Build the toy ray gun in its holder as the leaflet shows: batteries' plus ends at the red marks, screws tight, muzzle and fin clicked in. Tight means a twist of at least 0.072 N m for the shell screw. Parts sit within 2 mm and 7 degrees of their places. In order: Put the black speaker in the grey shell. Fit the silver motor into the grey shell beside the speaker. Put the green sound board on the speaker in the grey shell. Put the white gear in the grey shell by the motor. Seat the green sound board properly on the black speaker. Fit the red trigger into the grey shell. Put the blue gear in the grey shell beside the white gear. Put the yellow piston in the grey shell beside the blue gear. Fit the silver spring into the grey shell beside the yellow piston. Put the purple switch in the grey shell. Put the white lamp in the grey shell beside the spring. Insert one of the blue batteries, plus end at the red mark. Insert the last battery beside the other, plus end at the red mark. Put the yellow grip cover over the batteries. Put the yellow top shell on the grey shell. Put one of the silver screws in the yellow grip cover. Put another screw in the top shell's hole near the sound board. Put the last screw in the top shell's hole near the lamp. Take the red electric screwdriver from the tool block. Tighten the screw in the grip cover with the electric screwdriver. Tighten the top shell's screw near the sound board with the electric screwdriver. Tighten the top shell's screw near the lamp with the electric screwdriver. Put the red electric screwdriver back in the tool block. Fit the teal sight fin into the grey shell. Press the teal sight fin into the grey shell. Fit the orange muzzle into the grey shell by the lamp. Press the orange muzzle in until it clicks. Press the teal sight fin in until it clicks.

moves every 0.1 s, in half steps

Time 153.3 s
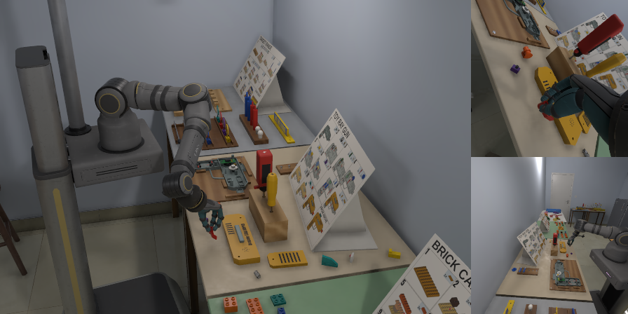C528 R479715547500600500579500561004t513532605i520548606m505549606e468638600

hold
hold
hold
R505486518500510500500
R510474539500522500500
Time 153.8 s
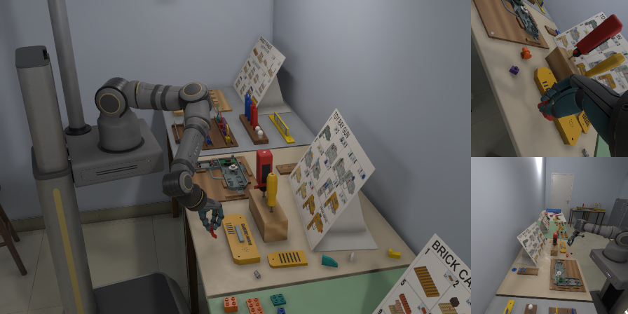C528 R479714549500600500581500559004t513532605i520548606m505549606e468638601

R519474574500538500500
R524484600500552500500
R529494618501562502500
R528498624501566502500e478440653
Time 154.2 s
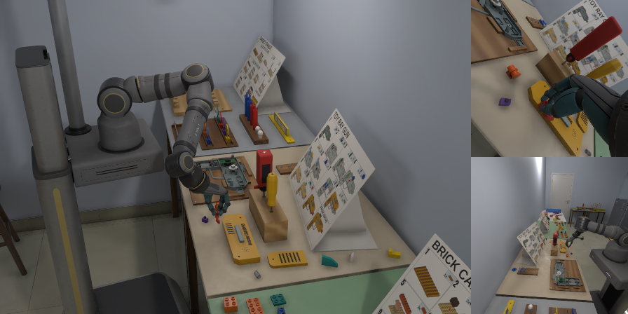C528 R484711565500600500595500532004t513532605i520548606m505549606e469629618

R526500627501566502500
R521500628501566502500
R515500630500568500500
R510500629500568500500e398436634
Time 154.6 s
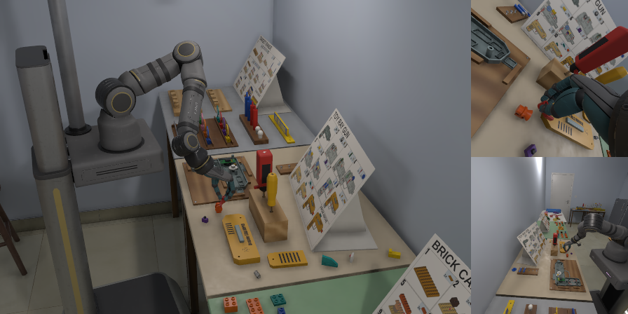C528 R488711586500600500600500494004t513532605i520548606m505549606e461618644

R505500629500568500500e381436621
R502500629501566502500e373440598
R501500630501566502500e372442575
R501500630500568500500e382452553
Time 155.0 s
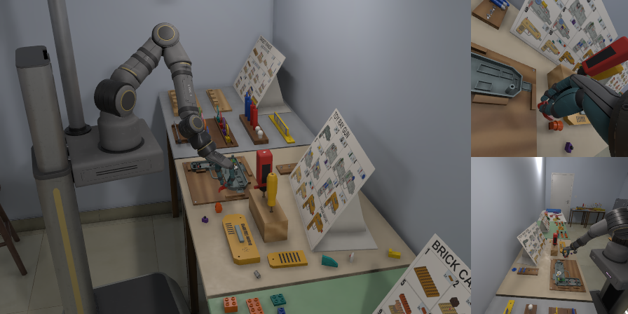C528 R488711607500600500590500456004t513532605i520548606m505549606e441608661

R502498629498568501500
R501500630498568501500t501508497i499495498m500495497
R501500630499568503500
R500500625501566502500
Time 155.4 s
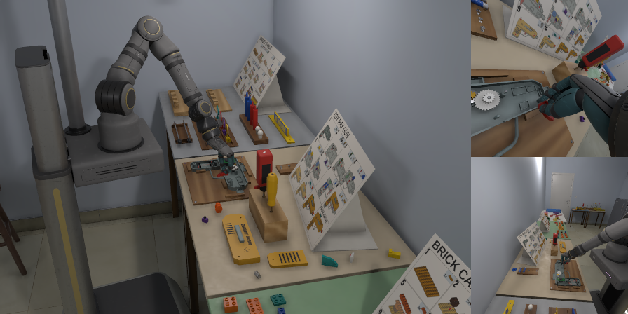C528 R489711629500600500566500425004t513531605i520548605m505548605e426603667

R499500609501556502500
R499500588499546503500
R499500556499528503500
Rm500497499
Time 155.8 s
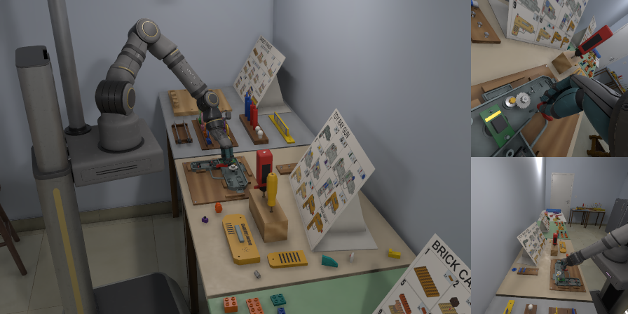C528 R489711643500600500546500411003t513532605i521548605m505548604e423606670

R500500507500504500500
hold
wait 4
R503498498
hold
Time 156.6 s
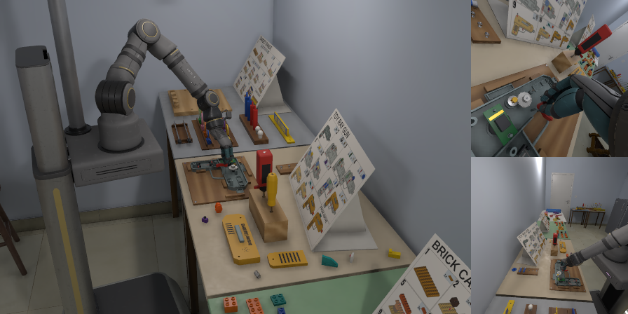C528 R489711644500600500545500411003t513532604i521548605m505548605e422606671

hold
hold
R499510498496492501500
R497518499493484500500
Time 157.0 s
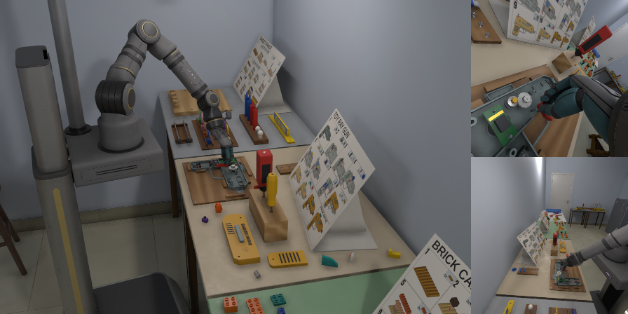C528 R489712643500600499547499412003t513532604i521548605m505548605e422606671

R497518499
hold
hold
R499500498500498500500
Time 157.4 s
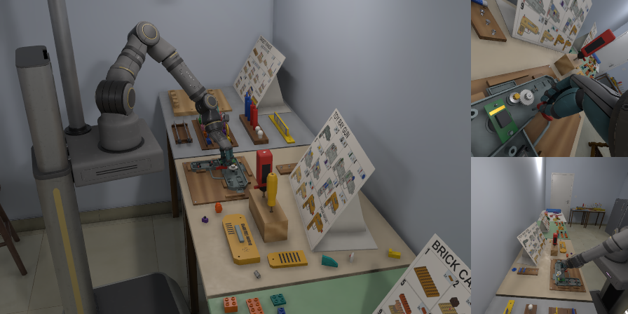C528 R489714643500600497551497414003t513532604i521548605m505548605e422609673

hold
hold
R502500499
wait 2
R500502500
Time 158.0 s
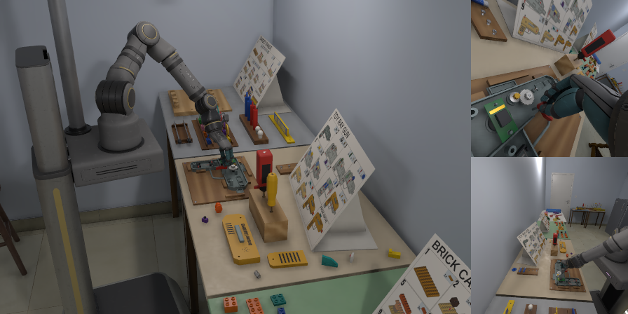C528 R489714643500600497552497414003t513532604i521548605m505548605e421609673

R500504500t502508498i498494498
R500506500
R502506499
R502506499
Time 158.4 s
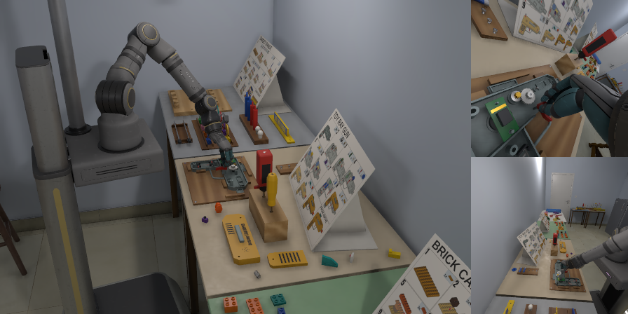C528 R489715644500600497552497414004t513531605i520548605m505548605e421609673

hold
hold
hold
R501508497
R501516497
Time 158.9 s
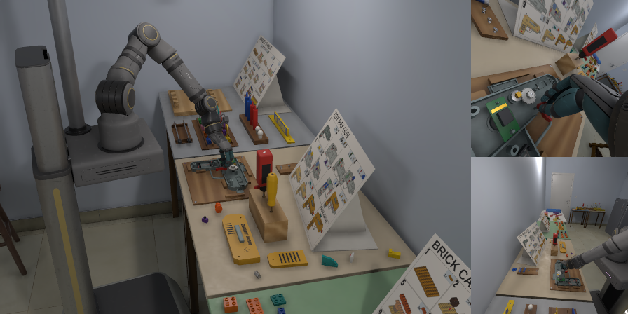C528 R489715644500600497552497414004t514531605i520548605m505548605e422610673

R502522499
R502524499t501507498i499496499m500498500
R500518500t500502500i500499500m500499500
Rt500499500i500501500m500501500
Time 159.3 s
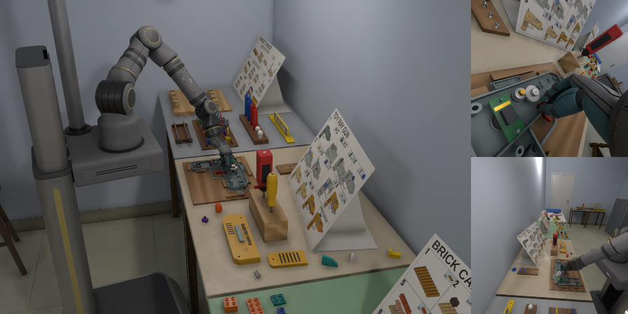C528 R489719644500600497552497414004t514531605i520548606m505548605e423613674

Rt500499500i500501500m500502500
Rt500498500i500502500m500503500
Rt500498500i500502500m500503500
R501500497t500496500i500504500m500504500
Rt500496500
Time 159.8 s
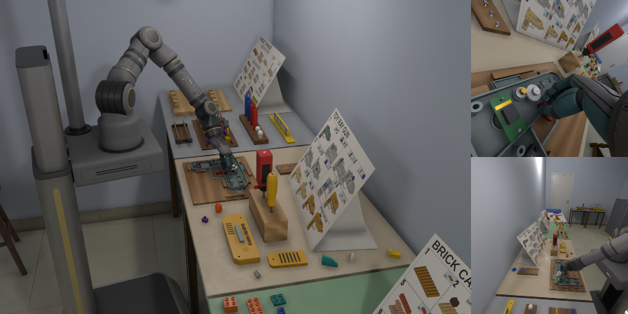C528 R488719644500600497552497414010t514528605i520551606m505551605e423613675

Rt500496500i500501500m500500499
Rm500499500
R502496499t500497500
R502482499t499498499
